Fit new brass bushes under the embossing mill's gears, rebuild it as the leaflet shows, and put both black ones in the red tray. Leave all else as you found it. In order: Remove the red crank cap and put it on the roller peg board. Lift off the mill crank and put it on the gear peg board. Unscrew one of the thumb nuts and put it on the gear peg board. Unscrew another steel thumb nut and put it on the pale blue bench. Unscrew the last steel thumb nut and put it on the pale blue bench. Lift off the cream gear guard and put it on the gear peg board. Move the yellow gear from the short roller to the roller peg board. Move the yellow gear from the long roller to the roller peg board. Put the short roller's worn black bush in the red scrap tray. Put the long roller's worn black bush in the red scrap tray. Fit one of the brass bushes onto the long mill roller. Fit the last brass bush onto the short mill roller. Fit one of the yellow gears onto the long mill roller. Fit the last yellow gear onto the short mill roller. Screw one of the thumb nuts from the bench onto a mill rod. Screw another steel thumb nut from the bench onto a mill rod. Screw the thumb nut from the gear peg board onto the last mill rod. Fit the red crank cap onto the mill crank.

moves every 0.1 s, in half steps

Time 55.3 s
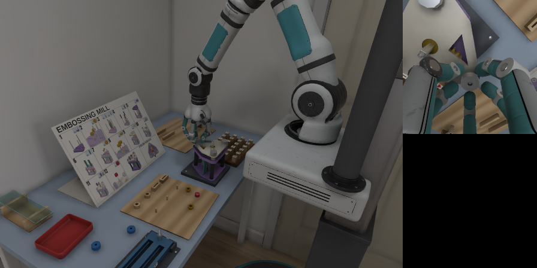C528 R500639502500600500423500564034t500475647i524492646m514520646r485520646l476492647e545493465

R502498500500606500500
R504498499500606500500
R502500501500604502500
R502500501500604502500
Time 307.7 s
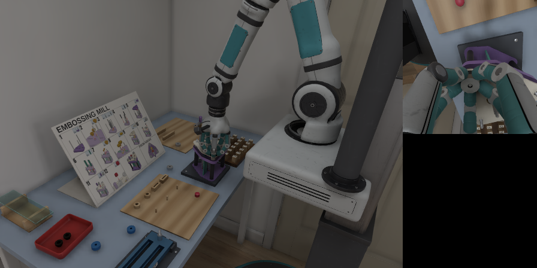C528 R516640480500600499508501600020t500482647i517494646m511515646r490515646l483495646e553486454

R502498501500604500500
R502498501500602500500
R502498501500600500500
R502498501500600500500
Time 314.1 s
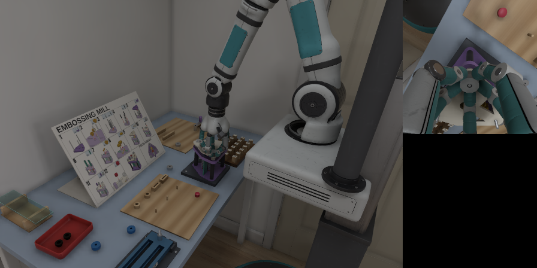C528 R516640480501600500439501579020t500481646i517494647m510514646r489514646l482494646e553486454

R502498500500606502500m492489494l514503492
R502498500500606502500
R502498500500606500500
R502498500500604500500
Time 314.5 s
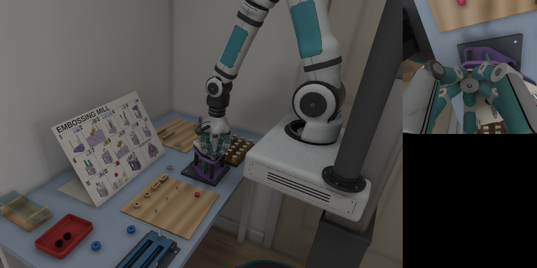C528 R516640480500600500504500600020t500481646i517494646m510514646r489515646l482494646e553486454

R502498500500604500500
R502498500500604500500
R502498500500602500500
R502498500500600500500
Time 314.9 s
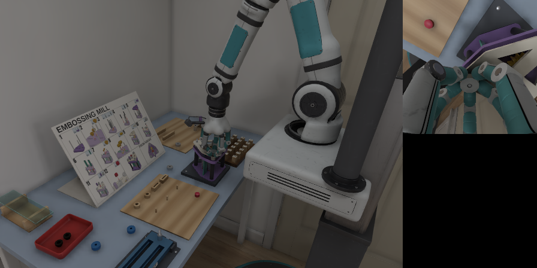C528 R516640480500600500579500561020t500481646i517494647m510514646r489515646l482494646e553486454

R502498500500600500500
R502498500500600502500
R502498500500600502500
R502498500500590500500t500505498i493503497m496494497r504494497l508501497
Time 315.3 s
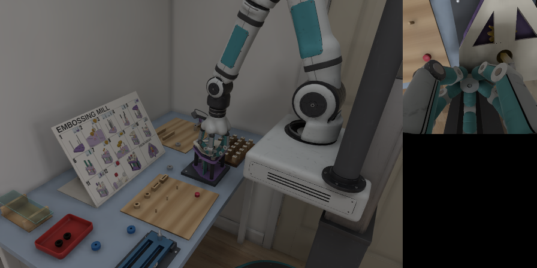C528 R516640480499600500600501490020t500481646i517494647m511514646r489515646l482494646e553486454

R502498500500572500500t500501500i499500500m499500500r500499500l501500500
Rt500499500i501500500m500501500r500501500l499500500
R502500500500486500500r500501499
R502500500500444500500t500499499m500501499r500500499l499500499
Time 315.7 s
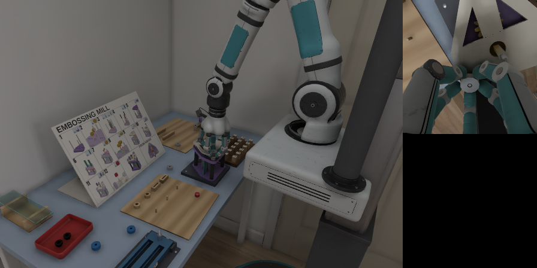C528 R516640480500600501598500479024t500479646i519495647m511516647r489516646l481494646e553486454

R502500501500416500500i501499499m501501499r499501499
R500498502500404500500t500497500i503498500m503502500r498503500l497499500
R500498500498400500500i503498499
R502498500498400500500i503499500m502502500
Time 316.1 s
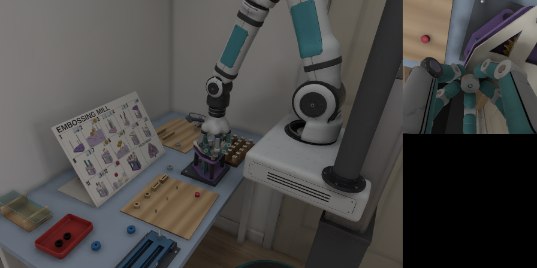C528 R516640480500600500587501549029t500477646i522493646m513518647r487518646l478493646e553486454

R504500501500400500500i502499500m501502500r499502500l498499500
R502500501500400500500t500499500m501502500
R502498500500398500500r499501500
R502498501500396500500t500499501i501500500r499501501l499500501
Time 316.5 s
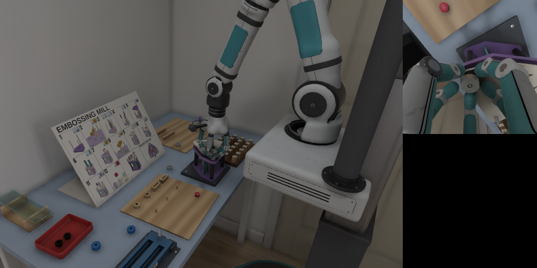C528 R516640480500600500528500596033t500476646i523492647m514520647r486520646l477492646e553486454

R502498501500396500500
R502500500500396500500
R502498500500394500500
R502498501498394500500
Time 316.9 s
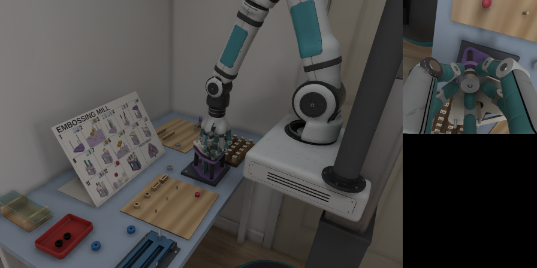C528 R516640480500600500451500587034t500475647i524492647m515520647r485520647l476493647e553486454

R502498501498396500500
R502500500500396500500
R502500500500394500500
R502498500500394500500
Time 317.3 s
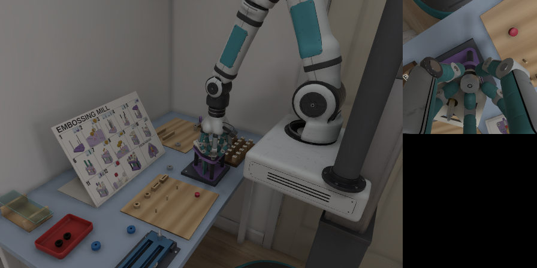C528 R516640480501600499406501535034t500475647i524492647m515520647r485520647l476492647e553486454

R502498501500396500500
R502500501500396500500
R502500500500394500500
R502498500500394500500
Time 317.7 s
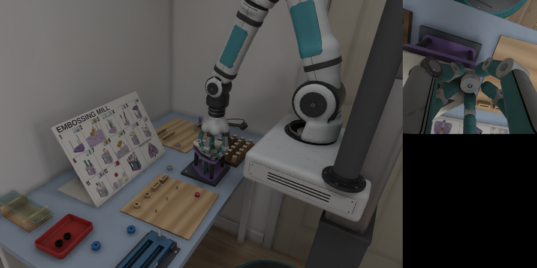C528 R516640480501600500414501449034t500475647i524492647m515520647r485520647l476493647e553486454

R502498500500396500500
R502498501500396500500
R502500501500394500500
R502500500500394500500
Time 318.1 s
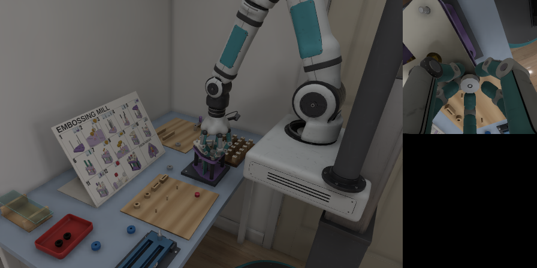C528 R516640480501600501476501403034t500475647i524492647m515520647r485520647l477492647e553486454

R502498500500396500500
R502498500498396500500
R502500501498398500500t500502500i499500500m499499500r501499500l502500500
R502500501500414500500t500505500i495501500m497496500r503496500l505501500
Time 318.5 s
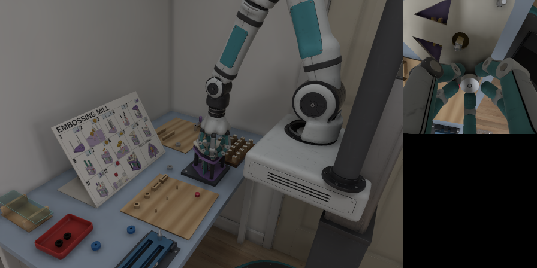C528 R516640480500600500550500414032t500476647i523492647m514520647r486520647l478492647e553486454

R502498500500436502500t500506500l505502500
R502498500500464502500t500506500i495502500m497496500r503495500l505502500
R502500501500488500500t500506500i495502500m497496500r503495500l505502500
Rt500500499i495502500m497496500r503495500l501500500
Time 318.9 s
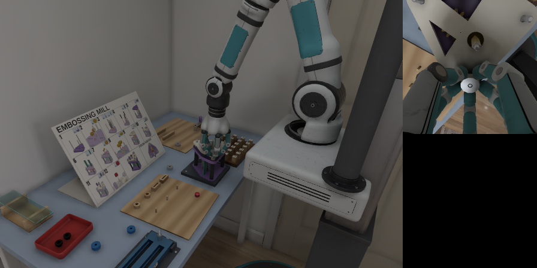C528 R516640480500600501569500427023t500482648i519494647m511516647r488516648l482494648e553486454

Rt500503498i497501498m498497498r503497498l504501498
R502500500500502500500t500508496i492502495m495492495r506492495l510503495
R502500500500522500500t500512494i487504492m492488492r509488491l515506491
R502500501500546500500t500513493i485505491m491487491r510487490l516506490
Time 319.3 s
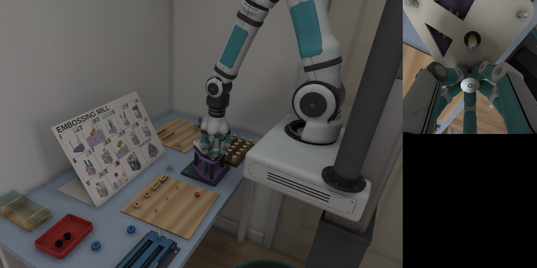C528 R516640480500600500560500420020t500482647i517494646m512515647r490515647l483495647e553486454

R502498501500572500500t500512494m490488491r509487491l515505491
R502498500500594500500l515504492
R502498500500602500500
R504498499500604500500
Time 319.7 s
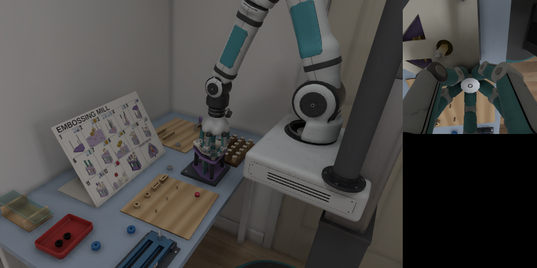C528 R516640480500600500505500400020t500482647i517494646m512515646r490515646l483495646e553486454

R502498500500606500500
R502498500500606500500
R502498500500606500500
R502498500500606500500
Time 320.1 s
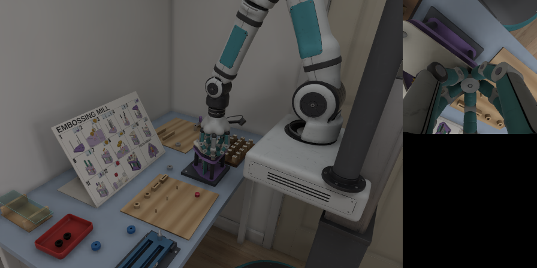C528 R516640480501600500425501434020t500482647i517494646m512515646r490515646l483495647e553486454

R502498500500604500500i486506492m489489492r507486492l515503492
R502498500500604500500
R502498500500606500500
R502498500500606500500
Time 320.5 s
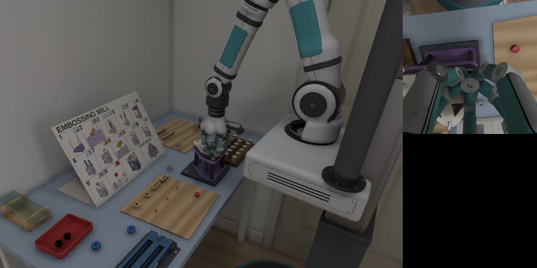C528 R516640480501600500400501508020t500482647i517494646m511515646r489515646l483494647e553486454

R502498500500606500500
R502498501500606502500
R502498501500604502500
R502498500498604500500
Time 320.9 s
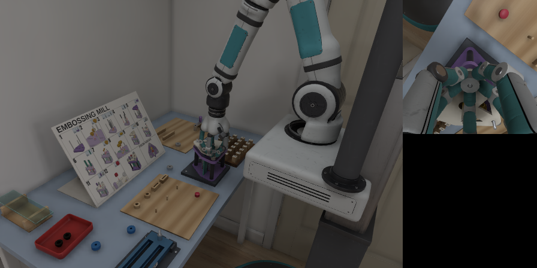C528 R516640480500600500436500576020t500482647i517494646m511515646r489515647l483494647e553486454

R502498500498606500500
R502498501500606500500
R502498500500606500500
R502498500500606500500
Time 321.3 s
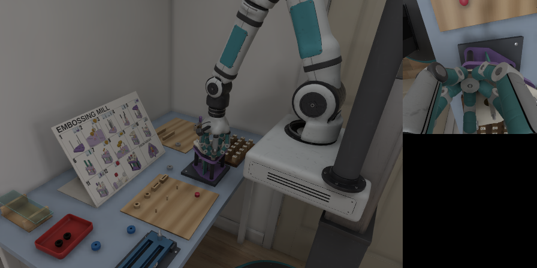C528 R516640480500600500510500599020t500482647i517494646m511515646r489515646l483494647e553486454

R502498501500604500500
R502498501500602502500
R502498501500602502500
R502498500500602500500
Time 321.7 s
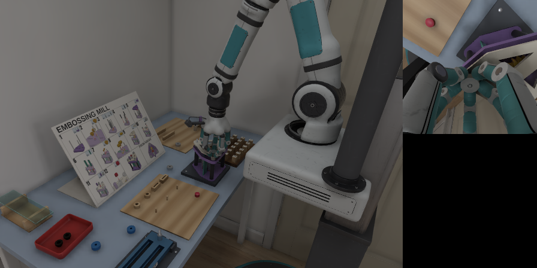C528 R516640480500600500577500564020t500482647i517494646m511515646r489515646l483494647e553486454

R502498500500600500500
R502498501500600500500
R502498501500600500500
R504500501500594500500t500508496i491504495m493493495r505492495l509503495
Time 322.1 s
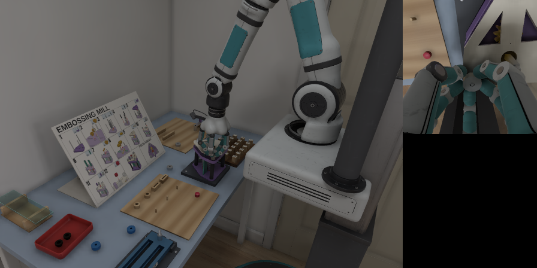C528 R516640479500600500600500504022t500479648i520494647m514515647r490513646l486494646e553486454

R503500503502578500500t500504498i496501499m496498499r500500499l499500500
R504504507502548500500t500503498i495501498m495499499r498503501l494499502
R506506509500502500500t500502498i494502498m491501498r497505502l493498503
R507508511500460500500i494502498m490501499r497504502l495499502
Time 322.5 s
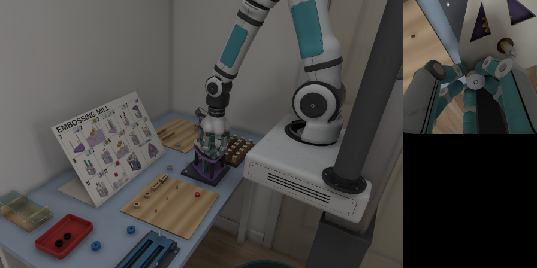C528 R515639478500600500597500474027t500478648i525492648m521515648r490514645l484494646e554486454

R506506509500428500500t500502499m492501499r498503501l497499501
R504504507500408500500t500499499i498500499m497503499r497504501l495499501
R503502503502402500500t500498498i502499499m501504499r497504500l494498500
R502500500502400501500i504498500m502505500l495499500
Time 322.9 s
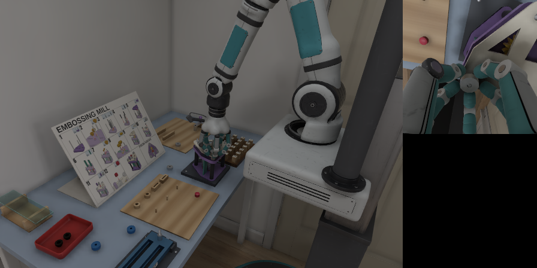C528 R516640480500600500589500546031t500476647i522493646m513519646r486518646l478492647e553486455

R501498498500400500500i505498500m502503500r499502500
R502498500500400500500i502499500
R502500501498400500500i500501500m501499500
R502500501498398500500i499501500m500499500
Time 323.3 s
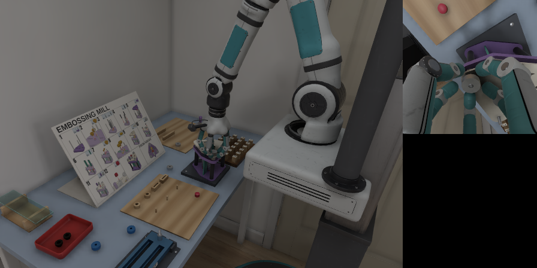C528 R516640480500600499532501595034t500475646i525492646m515521646r486519646l476492647e553486454

R502500501500396500500
R502500501500394500500
R502500500500394500500r499501501
R500500500500396500500r499502501
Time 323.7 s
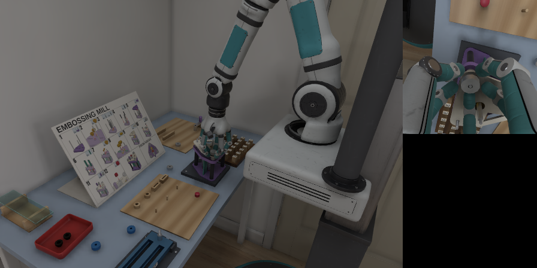C528 R516640480500600500464500593033t500475646i524493646m515521646r485519646l476492647e553486454

R502498500500396500500
R502500501498394500500
R500500502498394500500
R499500502500396500500l500505499
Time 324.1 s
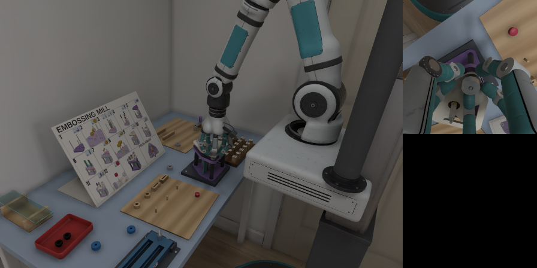C528 R516640479501600499408501539034t500475646i524493646m515521646r485519646l478484647e553486454

R497500503500394502500l500507499
R497500503500394500500r501503500l498509499
R502500501500394500500r501502500l499502500
R502500500500394500500
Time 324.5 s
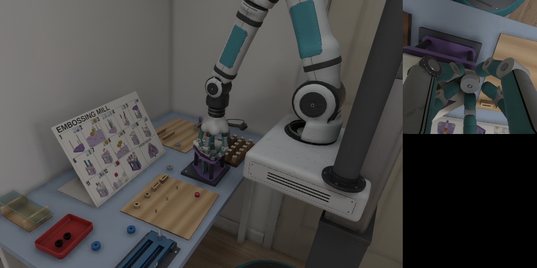C528 R516640480501600500412500453034t500475646i524493646m515521646r485521646l477493646e553486454

R504500499500396500500
R502500500500396500500
R502500501500394500500r500501501
R502498501500394500500r500499500
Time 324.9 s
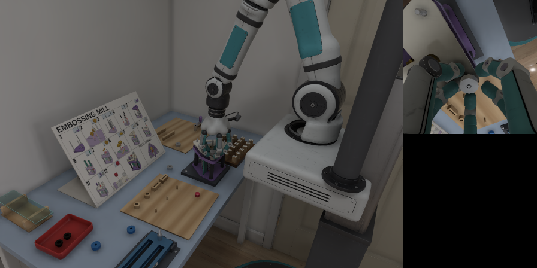C528 R516640480500600500472501404035t500475646i524493646m515521646r485522647l477492646e553486454

R502498500500396500500
R502500500500396500500r500499500
R502500500500396500500r500499500
R502498501500410500500t500503500i497501500m498497500r502496500l503501500
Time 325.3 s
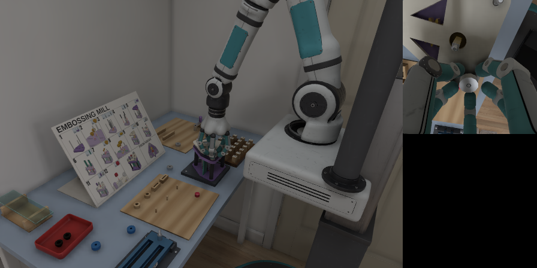C528 R516640480500600501540501408034t500475646i524493646m515521646r485521647l477492646e553486454

R502498501500430500500t500504501i496501501r503496500
R502500500500458500500i496501500m498496500r503496499l504501500
R502500500t500505500i495501500m498496500r503496500l504501500
R502500500498498500500t500505500i495501500m497496500r503496500l504501500
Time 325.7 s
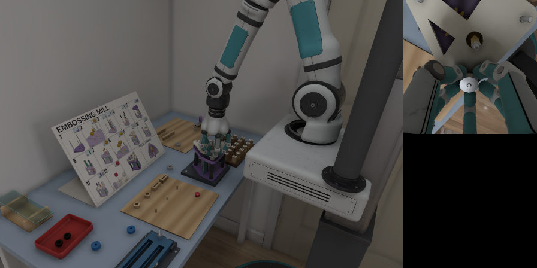C528 R516640480500600501569501427025t500479647i520494647m513517646r488516646l480493646e553486454

Rt500500499i495501500r503496500l499500500
R504500499500500500500i499500500m497496500r500500499l499500500
Rt500505498i495502497m497496498r503495497l506502498
Rt500511496i490504494m495493495r507490494l512504495
